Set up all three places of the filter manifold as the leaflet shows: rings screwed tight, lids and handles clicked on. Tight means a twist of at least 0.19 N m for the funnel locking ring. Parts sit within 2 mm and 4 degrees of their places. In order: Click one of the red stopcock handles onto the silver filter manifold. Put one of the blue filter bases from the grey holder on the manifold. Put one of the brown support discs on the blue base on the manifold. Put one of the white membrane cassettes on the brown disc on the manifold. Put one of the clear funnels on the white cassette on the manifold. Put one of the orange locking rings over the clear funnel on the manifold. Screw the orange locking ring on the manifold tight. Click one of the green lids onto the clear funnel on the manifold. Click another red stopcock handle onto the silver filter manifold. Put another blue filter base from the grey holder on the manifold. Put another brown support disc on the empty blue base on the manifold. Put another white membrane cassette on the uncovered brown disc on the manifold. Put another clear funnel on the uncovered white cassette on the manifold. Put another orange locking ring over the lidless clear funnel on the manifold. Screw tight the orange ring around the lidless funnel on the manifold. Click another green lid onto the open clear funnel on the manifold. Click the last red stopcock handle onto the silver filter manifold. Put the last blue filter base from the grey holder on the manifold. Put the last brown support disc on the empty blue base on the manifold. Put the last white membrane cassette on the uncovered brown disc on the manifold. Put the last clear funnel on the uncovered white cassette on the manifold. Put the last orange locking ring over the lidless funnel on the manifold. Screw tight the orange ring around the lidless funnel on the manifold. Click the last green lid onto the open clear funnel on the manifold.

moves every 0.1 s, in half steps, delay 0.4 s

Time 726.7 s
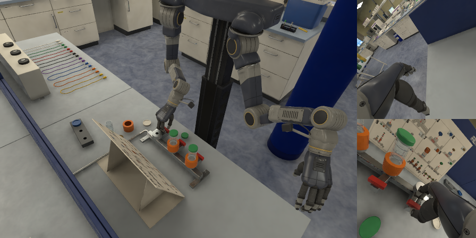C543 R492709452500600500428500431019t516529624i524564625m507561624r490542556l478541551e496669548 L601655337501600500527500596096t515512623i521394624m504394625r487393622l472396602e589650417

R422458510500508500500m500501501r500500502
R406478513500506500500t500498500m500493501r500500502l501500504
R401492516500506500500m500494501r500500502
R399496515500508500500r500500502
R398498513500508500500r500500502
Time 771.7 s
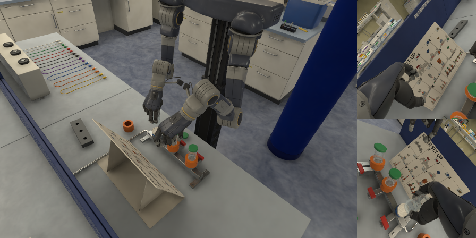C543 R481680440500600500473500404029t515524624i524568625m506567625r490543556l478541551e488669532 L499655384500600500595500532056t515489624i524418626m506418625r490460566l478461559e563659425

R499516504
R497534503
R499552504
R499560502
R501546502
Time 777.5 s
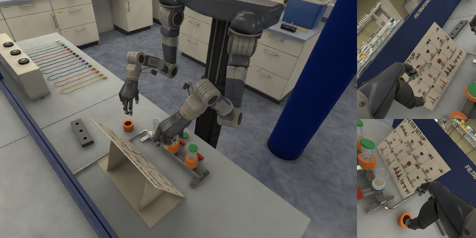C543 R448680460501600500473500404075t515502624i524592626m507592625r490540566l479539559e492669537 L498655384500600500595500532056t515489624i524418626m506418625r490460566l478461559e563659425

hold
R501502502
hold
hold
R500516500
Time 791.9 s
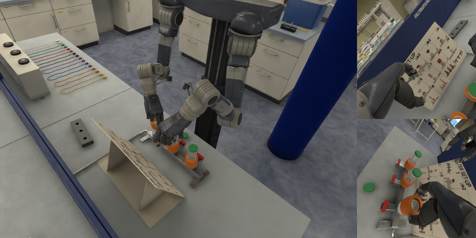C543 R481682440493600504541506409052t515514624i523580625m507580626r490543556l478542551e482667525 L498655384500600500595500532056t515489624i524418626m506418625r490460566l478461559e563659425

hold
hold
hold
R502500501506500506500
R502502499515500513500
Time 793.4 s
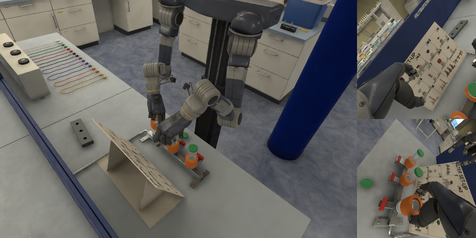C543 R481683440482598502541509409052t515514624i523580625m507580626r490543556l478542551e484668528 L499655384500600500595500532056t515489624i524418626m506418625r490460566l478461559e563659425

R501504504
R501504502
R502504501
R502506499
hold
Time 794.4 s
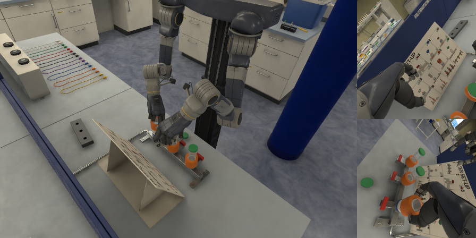C543 R481685440483598502541509409052t515514624i523580625m507580626r490543556l478542551e485668529 L499655384500600500595500532056t515489624i524418626m506418625r490460566l478461559e563659425

R500518506485500493500
R501522504
R499528502t502516498m500494498
R500530500
R501528502
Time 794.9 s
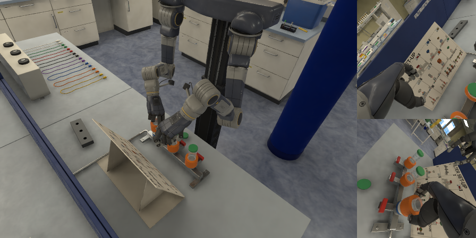C543 R481688441487599492541498409052t515514624i523580625m507580626r490543556l478542551e489669534 L499655384500600500595500532056t515489624i524418626m506418625r490460566l478461559e563659425

R503526505
R505530506t498516498
R505532506
R502520501t498516498i500493500m500494499
hold
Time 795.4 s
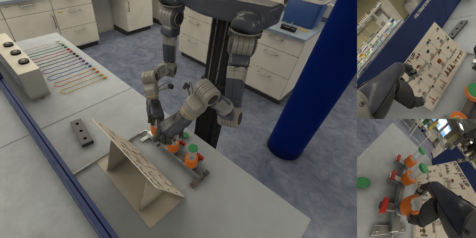C543 R480693440487599489540495409052t518513624i524580625m507579625r490544555l478542550e492669538 L499655384500600500595500532056t515489624i524418626m506418625r490460566l478461559e563659425

hold
R501500502t502516498i499493499
hold
hold
hold
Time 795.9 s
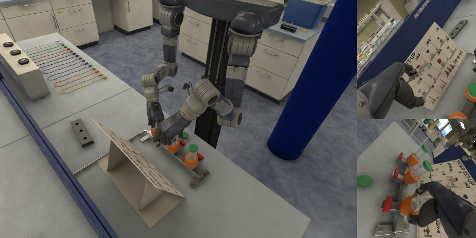C543 R481698441488599490541496409051t516513624i524580625m506579625r490543556l478542550e493670539 L498655384500600500595500532056t515489624i524418626m506418625r490460566l478461559e563659425

R501498502
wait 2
Rt503516498
Rt502511499i499495500m500495499
Rt500503500i500499500m500499500
R501500502t500499500i500501500m500501500
Rt500498500i500502500m500502500
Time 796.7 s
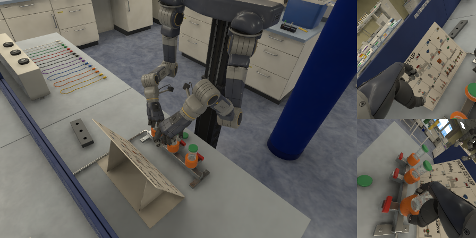C543 R481697441488599490541496409052t517513624i524580625m506579625r490543556l478542550e493670539 L498655384500600500595500532056t515489624i524418626m506418625r490460566l478461559e563659425

Rt500497500i500503500m500503500
Rt500496500i500504500m500504500
Rm500504500r500499501l500500501
Rt499498500r500498503l500498504
Rr500497504l501497504
Rt498500500r500498506l501499503
Ri499500500r500500504l501500502
Rr500500503l500500502
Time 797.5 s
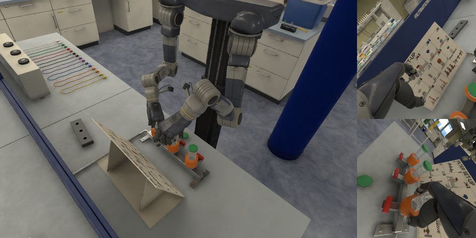C543 R481698441488599490541496409062t517508625i524585625m506585625r490543557l478542551e493670539 L499655384500600500595500532056t515489624i524418626m506418625r490460566l478461559e563659425

R499498502501500498500r500500503
R500500500504500493500r500500503l500500502
R500502500510500486500r500500503
R500500500513500485500l501500502
R498498499513490485500
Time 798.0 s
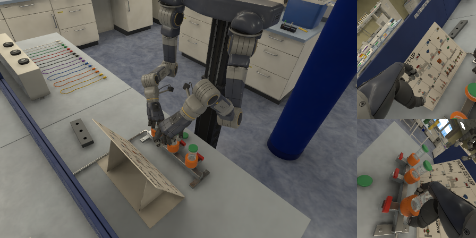C543 R481698441488599490541496409063t515507625i524585625m506585625r490540563l478540556e493670539 L498655384500600500595500532056t515489624i524418626m506418625r490460566l478461559e563659425

R499500502509458492500
R499500502502426499500l500500501
R501498502500414500500
R499498502501412498500
R501498502501410498500
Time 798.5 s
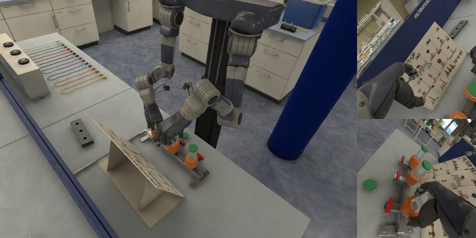C543 R481698440500600500547500412063t515508625i523585625m506585625r490540567l479539559e488669534 L499655384500600500595500532056t515489624i524418626m506418625r490460566l478461559e563659425

R501498502500410500500
R501500504500412500500
R501498504501422498500
R501498502499454498500
R499498502498486499500
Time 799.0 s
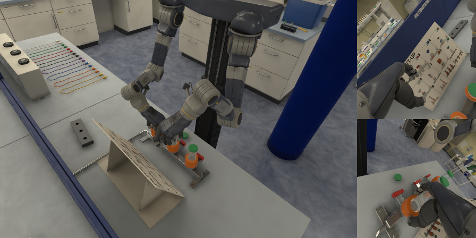C543 R481698441500600500599500484063t515508625i523585625m506585625r490540567l479539559e470661513 L498655384500600500595500532056t515489624i524418626m506418625r490460566l478461559e563659425

hold
hold
hold
Ri500499500m500499500
Rt500509500i500490500m500491500
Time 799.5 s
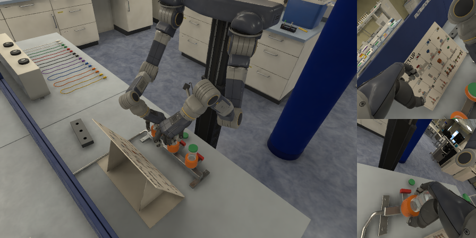C543 R481698441500600500598500521063t515508625i523585625m506585625r490540567l479539559e466656505 L499655384500600500595500532056t515489624i524418626m506418625r490460566l478461559e563659425

R501500502t500512500i500488500m500488500
Rt500511500i500495500m500494500
Rt500502500i500499500m500500499r500500499
Rt501508499i500497500m500498499r500500498l500500499
Rt501514498i499494499m500494498r500500497l501500497
Rt501515498i499493499r500500497
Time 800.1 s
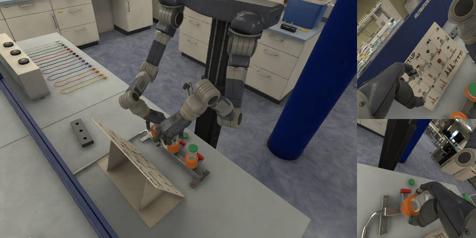C543 R481698441500600500598500521053t515511625i524579626m506579626r490540567l479539559e466656505 L499655384500600500595500532056t515489624i524418626m506418625r490460566l478461559e563659425

Rt501515498i499491499m500492499r500500497l501500497
Rr500500497
R501500502r500500497l500500498
Rr500500497l500500498
hold
Rt502516498r500501497l500501498
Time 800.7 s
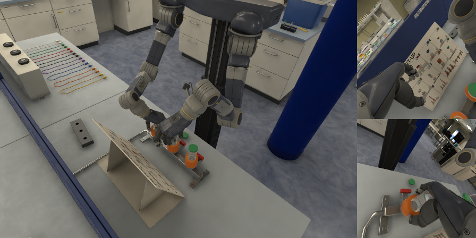C543 R481698441500600500598500521052t515513624i524579625m506579625r490540562l479540556e466656505 L498655384500600500595500532056t515489624i524418626m506418625r490460566l478461559e563659425

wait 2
Rr499501499l500501499
R501500502500508500500
R501500502500546500500
R501502502499584502500r500501499l500501499
R501502502499598502500
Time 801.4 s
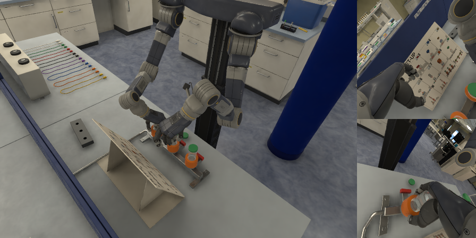C543 R481698441500600500598500521052t515512624i524579625m506579625r490541557l479541552e466656505 L499655384500600500595500532056t515489624i524418626m506418625r490460566l478461559e563659425

R501500502500602500500
R501500502500602500500
R501502502500602500500
R501502502500602500500
R501500502500600500500
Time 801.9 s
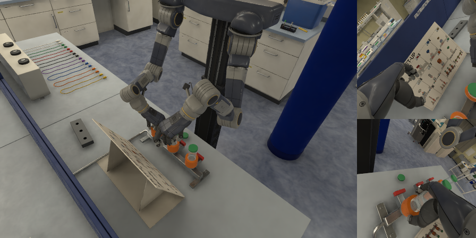C543 R481698440500600500595500470052t515512624i524578625m506578625r490542556l478542551e473663517 L498655384500600500595500532056t515489624i524418626m506418625r490460566l478461559e563659425

R501502502499596502500
R501502502501594502500
R501500502502592501500
R501502502500592500500
R501502502499594502500
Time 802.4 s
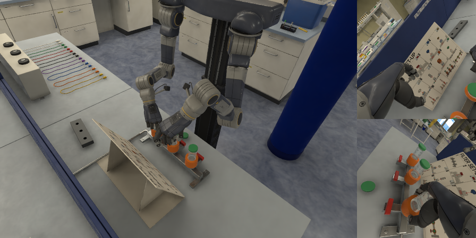C543 R481698440501600500521500402052t514512624i524578625m506578625r490542556l478542551e492670538 L499655384500600500595500532056t515489624i524418626m506418625r490460566l478461559e563659425

R501502502501596502500
R501502502502598501500
R501502502500600500500
R501502502500602500500
R499500502502602501500
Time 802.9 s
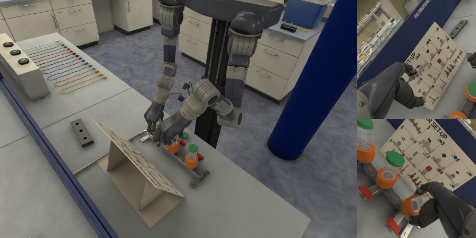C543 R481698440500600500445500416051t514512624i524578625m506578625r490542556l478542551e492670538 L498655384500600500595500532056t515489624i524418626m506418625r490460566l478461559e563659425

R501500502502576501500
R501500502502534501500t504516498i499493499r500501500
hold
hold
hold
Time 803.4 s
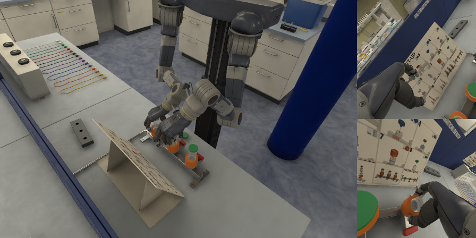C543 R481698441500600499400500502052t514512624i524578625m506578625r490542556l478542551e488665513 L499655384500600500595500532056t515489624i524418626m506418625r490460566l478461559e563659425

Rt500507500i500496500m500497500
Rt499500500i500499500m500501500
Rt499498500i500501500m500502500
Rt500497500i500503500m500503500
Rt500497500i500504500m500504500
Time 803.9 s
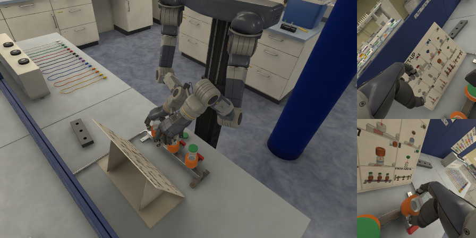C543 R481698441500600500401500510053t515511624i524579625m506579626r490543556l478542551e488665512 L499655384500600500595500532056t515489624i524418626m506418625r490460566l478461559e563659425

Rt500497500i500505500m500505500r500498502l500499502
Rt500499500r500497504
Rr500498506l501498505
R499498502500472500500l501497504
R499500502500430500500l501499505
R501500504498402499500r500500502l500499504
R501498504498394499500r500500503l500500502
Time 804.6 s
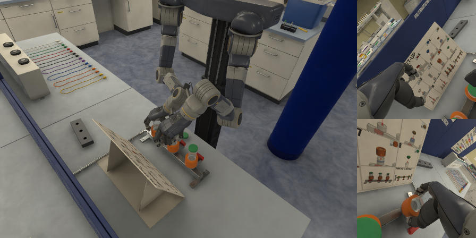C543 R481698441500600500400500510063t515507624i524585625m506585625r490540559l478541553e488665512 L499655384500600500595500532056t515489624i524418626m506418625r490460566l478461559e563659425

R501498502500398500500l500500501
R502498501500404500500r500500502
R500498500498408499500
R500498500498408499500
R499498502498408499500
